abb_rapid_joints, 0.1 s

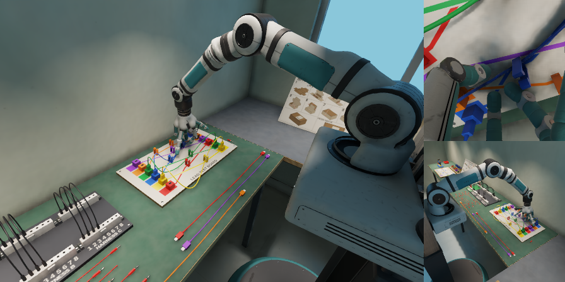R joints 13 67 67 -11 45 -2, 698 -187 800, -1 -14 -99, 100 -6 0, 24, tips 0 -20 147, 112 -36 130, 12 16 147, -12 16 147, -112 -36 129. Torso joints 735. Base. Camera 162 532 1367, 41 -74 -54, -85 -52 7
MoveAbsJ [13.4,66.9,67.3,-11.0,45.0,-2.3], vmax, fine, tool0;
g_MoveTo 24.1;
Set_thumb [0.0,-20.2,146.6];
Set_index [112.3,-36.4,129.7];
Set_middle [11.8,16.4,146.6];
Set_ring [-11.8,15.8,147.0];
Set_little [-112.4,-36.3,129.1];
Set_torso [735.2];
Set_base [0.0,0.0,0.0];

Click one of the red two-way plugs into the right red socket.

MoveAbsJ [13.6,66.8,67.4,-11.0,45.0,-2.4], vmax, fine, tool0;
g_MoveTo 24.5;
Set_thumb [0.0,-20.3,146.5];
Set_index [112.6,-36.6,129.5];
Set_middle [11.7,16.7,146.4];
Set_ring [-11.8,16.0,147.0];
Set_little [-112.5,-36.4,128.9];
